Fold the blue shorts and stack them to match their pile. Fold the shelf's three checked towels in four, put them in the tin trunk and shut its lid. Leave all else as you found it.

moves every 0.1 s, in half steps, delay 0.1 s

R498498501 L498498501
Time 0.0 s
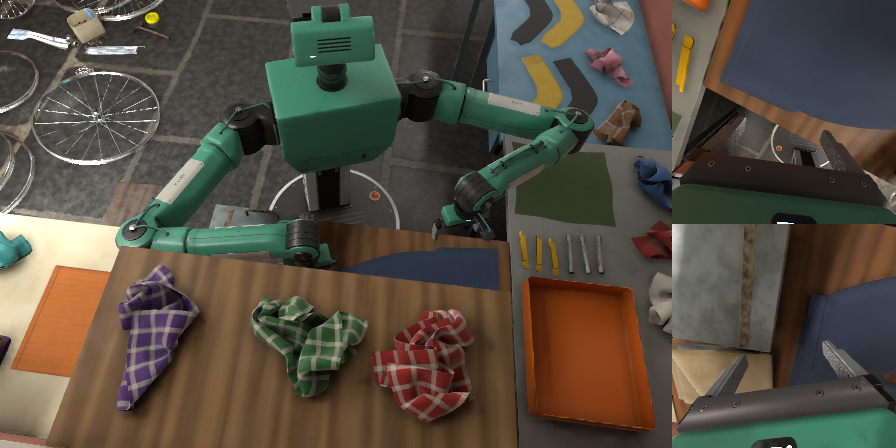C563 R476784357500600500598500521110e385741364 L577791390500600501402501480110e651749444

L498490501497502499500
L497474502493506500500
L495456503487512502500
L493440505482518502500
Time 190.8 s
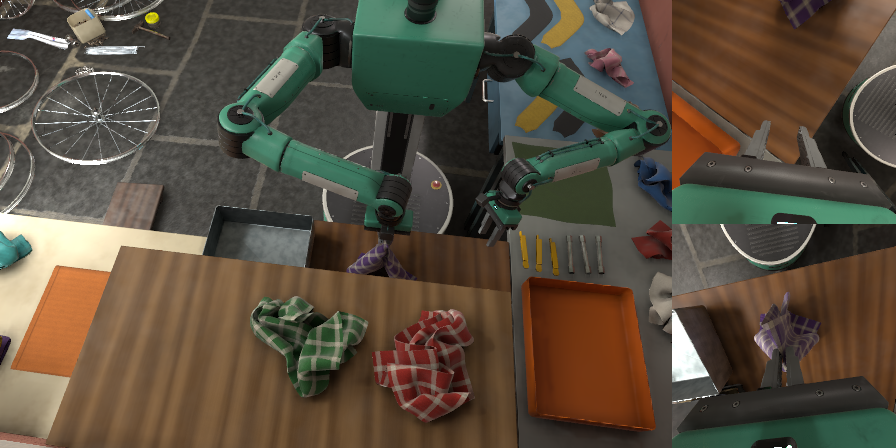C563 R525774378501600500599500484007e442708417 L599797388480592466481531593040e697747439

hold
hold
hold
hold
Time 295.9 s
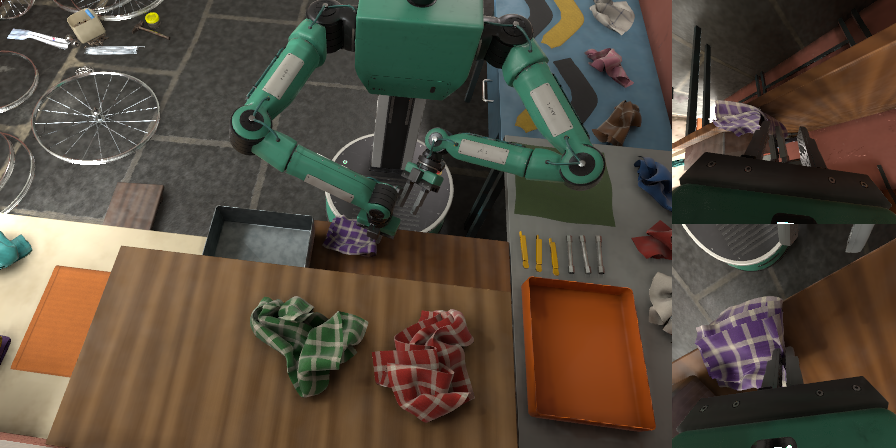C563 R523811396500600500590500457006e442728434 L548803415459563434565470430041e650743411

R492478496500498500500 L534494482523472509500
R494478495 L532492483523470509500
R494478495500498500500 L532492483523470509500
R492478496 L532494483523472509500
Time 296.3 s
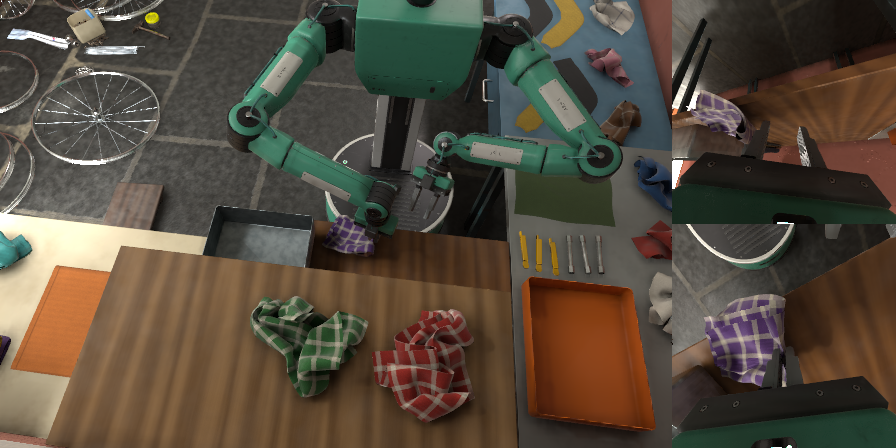C563 R521806395500600500591500458007e441726434 L556802411467572439580486442041e659741415

R492478496500498500500 L533494485521472510500
R492480496500498500500 L533492485521472510500
R492480496500498500500 L533492485524470510500
R492478496500498500500 L532492483524470510500
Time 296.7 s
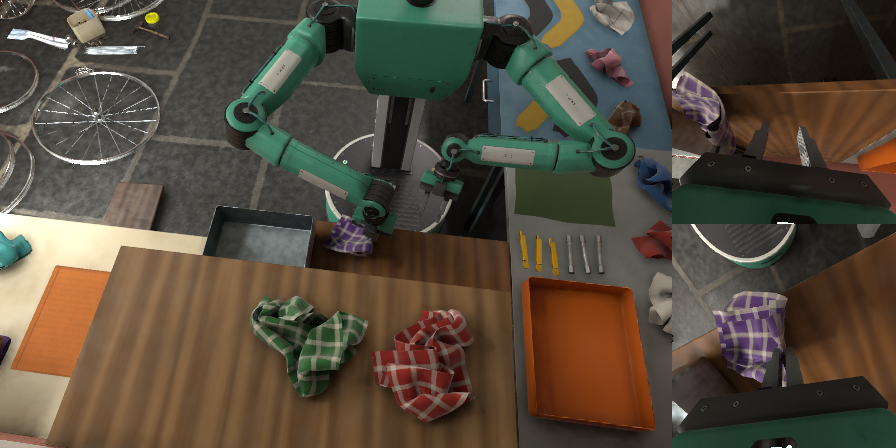C563 R519802393500600500591500459007e440724435 L563801407474580445591501459041e666739418

R492478496500498500500 L530494484523472509500
R492478496500498500500 L530492484523472509500
R492478496 L531492486523470509500
R492478496500498500500 L531492486523470509500
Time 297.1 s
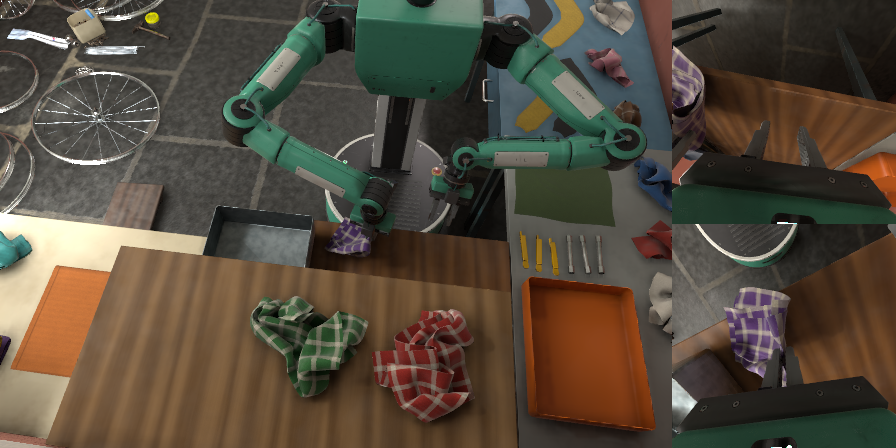C563 R518798392500600500592500461007e439722436 L570800403480587455597513481041e672737422

R492480496 L531492486521472510500
R492480496500498500500 L527492486522472511500
R492478496 L522492490521470510500
R492478496500498500500 L513490494521470510500
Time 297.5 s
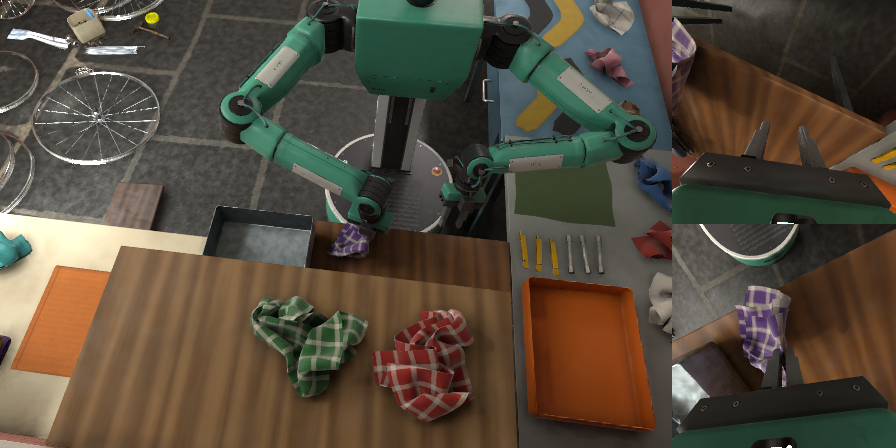C563 R516793391500600500592500462007e438720436 L577799400482592466598521505041e678736427

R492480496 L509490496518470509500
R492478496499498498500 L508488497518468509500
R492480496 L509488499520468511500
R492484498500498500500 L508488497520470511500
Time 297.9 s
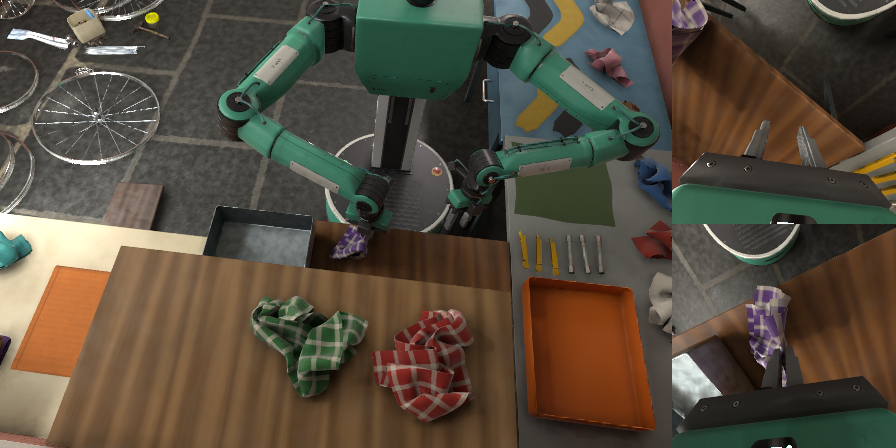C563 R515789389500600500593500463007e437718437 L579797398482595476592525531041e680735428

R494488499 L509490496520470511500
R497490499 L509488496518468509500e509494506
R498494501 L508488497518468509500e505492504
L507488495520470511500
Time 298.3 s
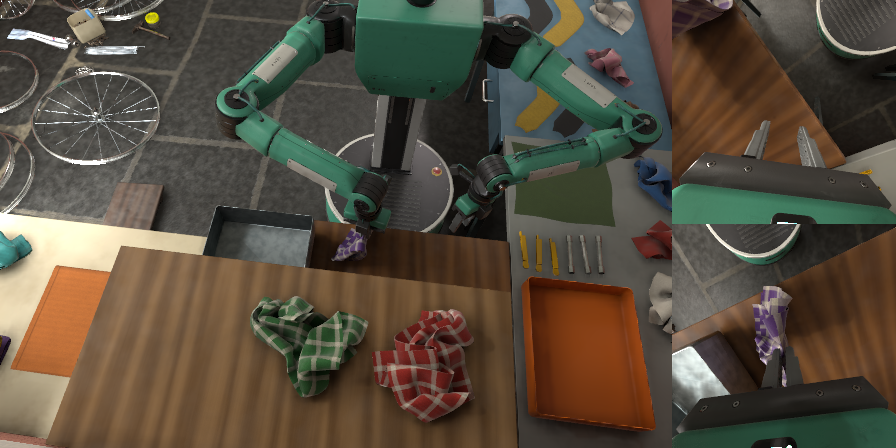C563 R514787388500600500593500464006e437717438 L581795397479597485579526555041e682735430

L507488495520470511500
L509488496520468511500
L508488497520468511500
L507486495518470509500
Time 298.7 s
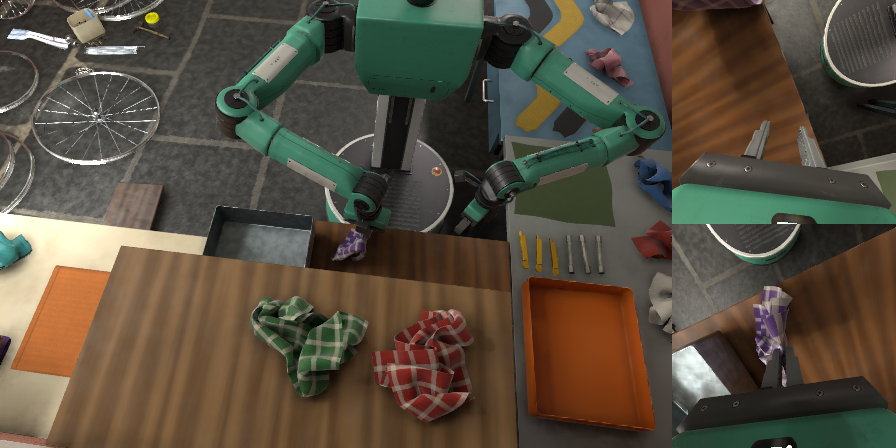C563 R514786388500600500593500464006e437717438 L583793396474596494562522575041e684735432

L507486495518470509500
L507488495520468511500
L507488495520468511500
L507488495518470509500
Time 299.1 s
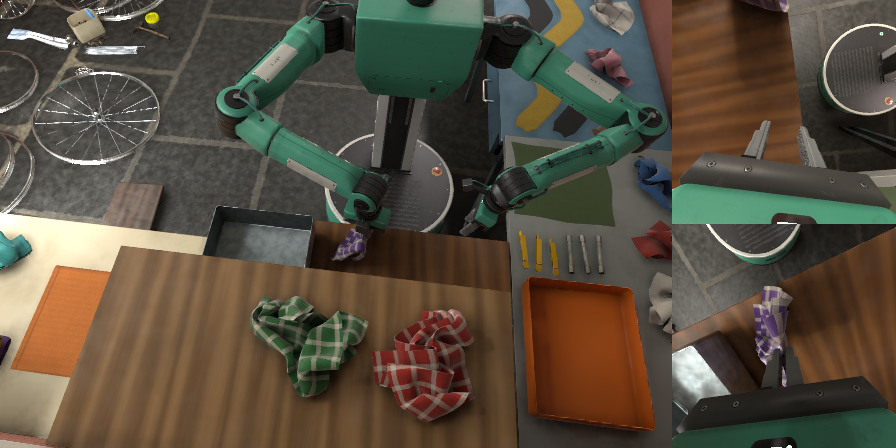C563 R514787388500600500593500464006e437717438 L585790394467594501541513590041e686735434

L505488497516474509500
L505488497516476509500
L503490498512482507500
L502494499508488504500
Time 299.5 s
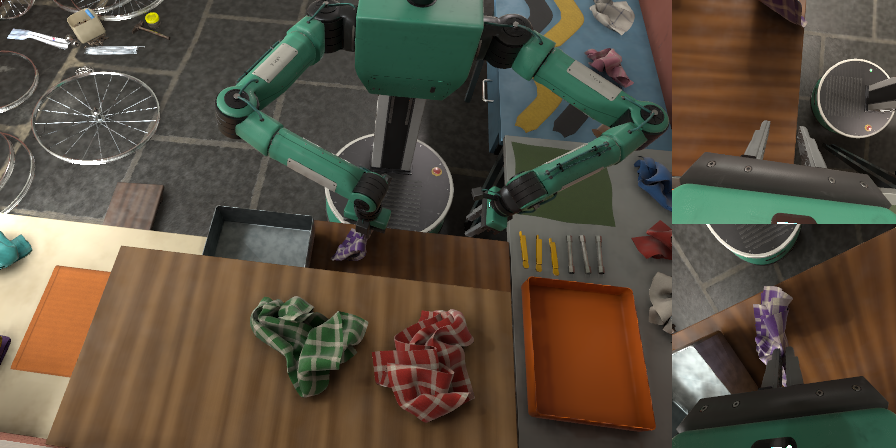C563 R514787388500600500593500464006e437717438 L586788393460592506521503598041e688736437

L500496500504494502500
hold
hold
L498498504
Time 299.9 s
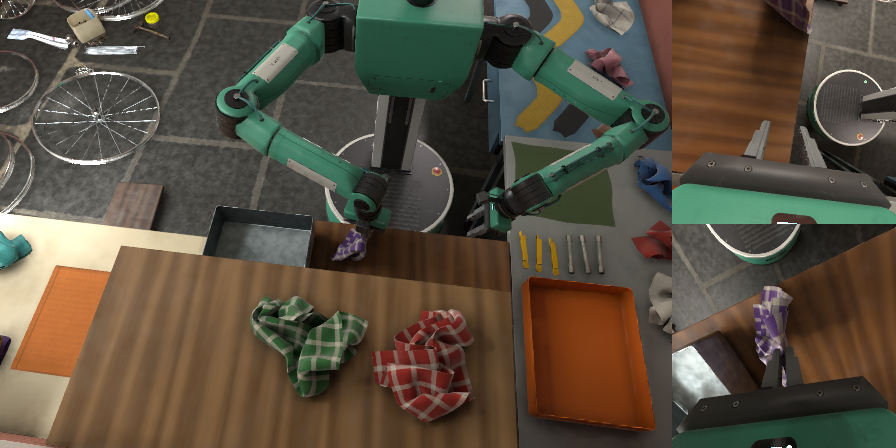C563 R514787388500600500593500464006e437717438 L587787393458591507515500599041e689736437

hold
R497498502
hold
R497498502
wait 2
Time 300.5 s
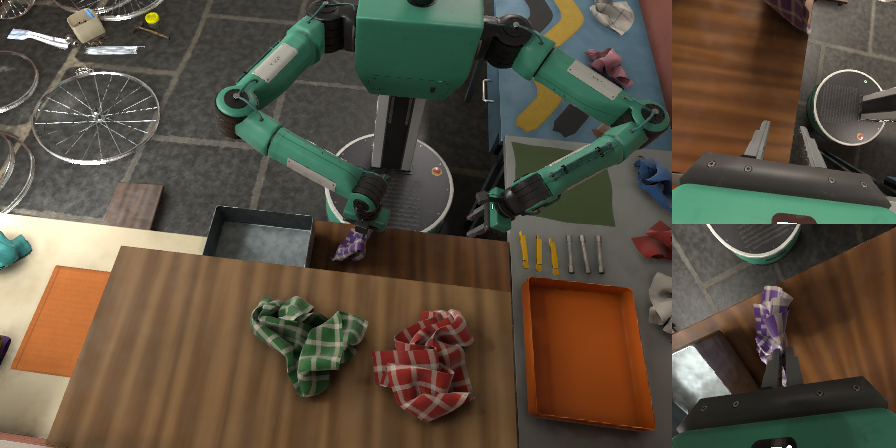C563 R513786388500600500593500464006e436717438 L586787393458591507515500599041e689736437

hold
R497484499500498500500
R496468498500496500500e501480502
R494448495500496500500
R493436493500494500500
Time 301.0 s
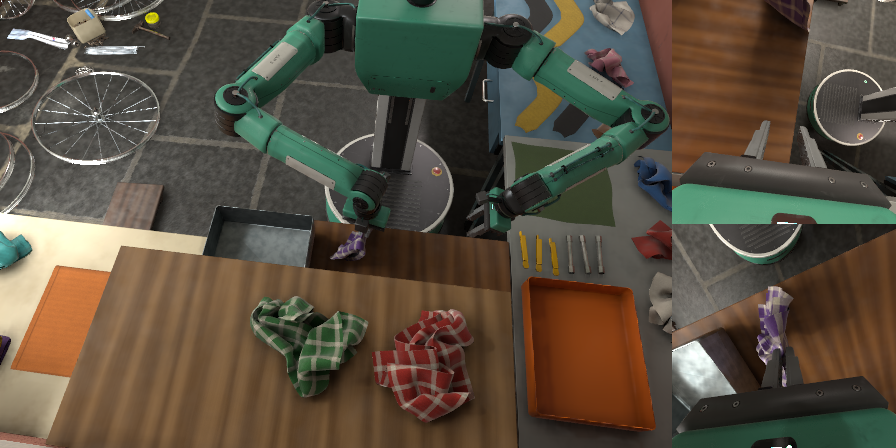C563 R513782388500600500594500466006e436715438 L586787393458591507515500599041e689736437

R492432491500494500500
R490432490500494500500
R482434491500494500500
R472440490500492500500
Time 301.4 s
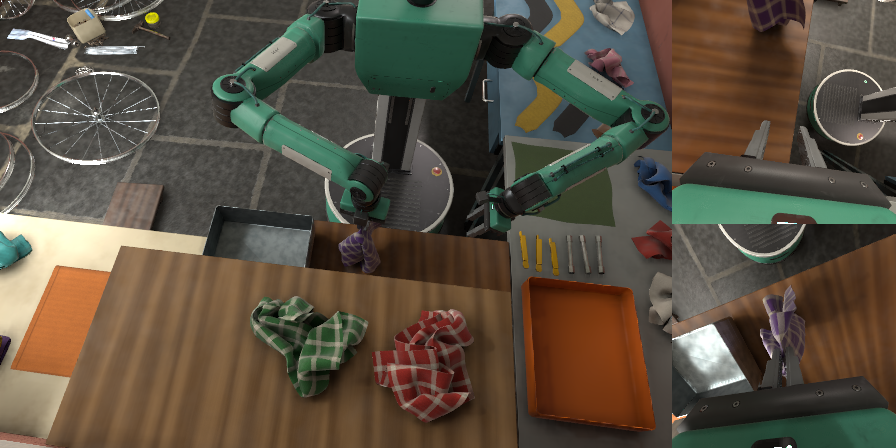C563 R511768385500600500595500470007e436708439 L586787393458591507515500599041e689736437

R462444490500492500500
R456448489500492500500
R453448488498494501500
R453452491498494501500
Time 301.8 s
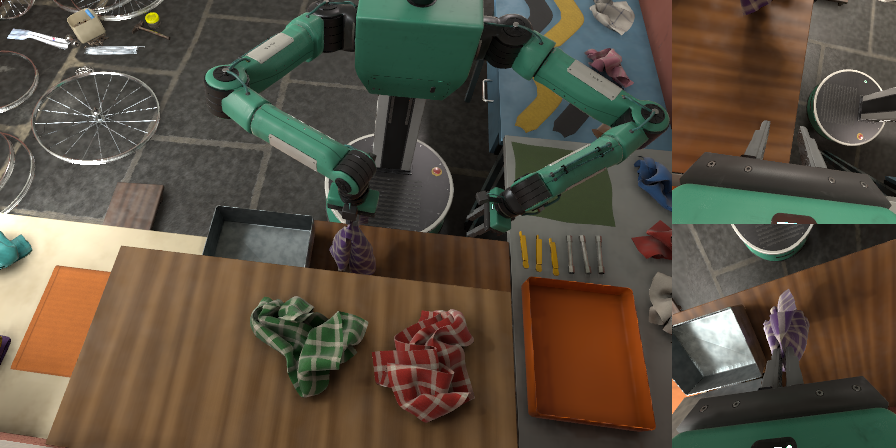C563 R503757382500600500597500475007e433704442 L586787393458591507515500599041e689736437

R448458492500494500500e482482520
R445468494500492500500
R438478498500494500500
R431490501500496500500
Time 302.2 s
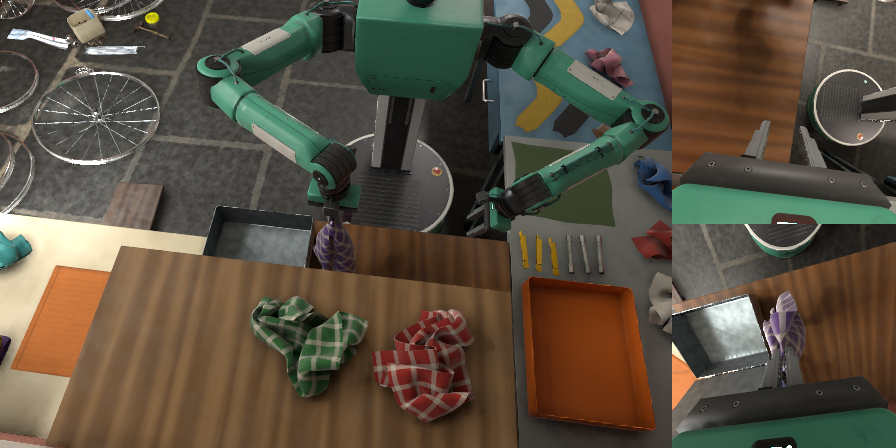C563 R492749381500600500598500480007e429701447 L586787393458591507515500599041e689736437

R429494502500496500500
R430496504500496500500
R432498503500496500500
R435504503
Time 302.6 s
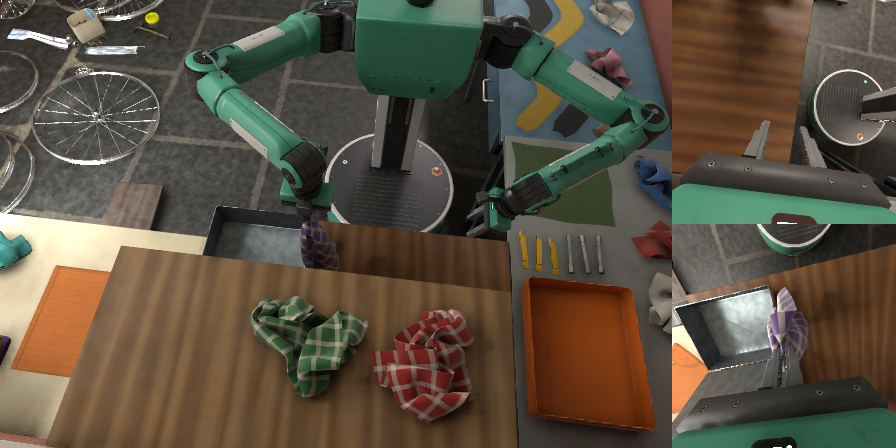C563 R477748381500600500599500483007e421702453 L586787393458591507515500599041e689736437

R438518506498498501500
R444534507e476516521
R458548507e481520515
R472554505e487524509
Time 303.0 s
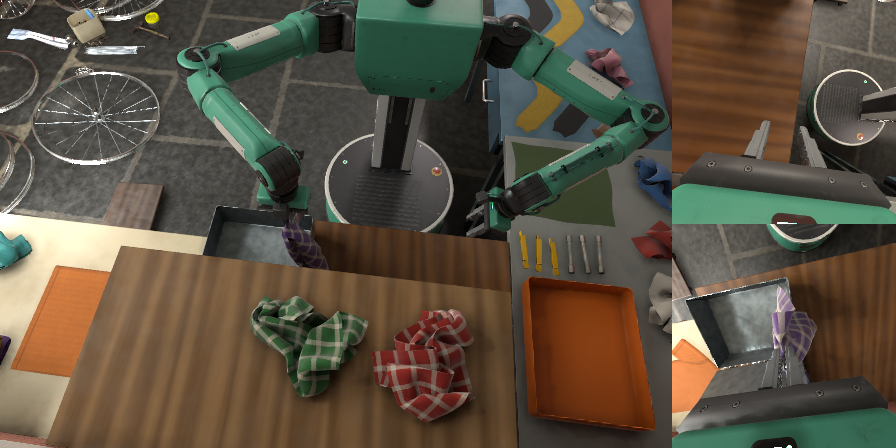C563 R464753382500600500599500484007e415705459 L586787393458591507515500599041e689736437

R483554504e492524503 Le498494497
R489550502
R495538503
R497526502
